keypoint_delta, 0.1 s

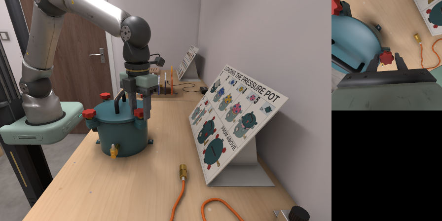R -77 229 481, 0 100 0, 79 0 -61, 46. Base. Camera 396, 0 42 91, 100 -1 0

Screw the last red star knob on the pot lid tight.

R500500499487500472513500531 B500500500
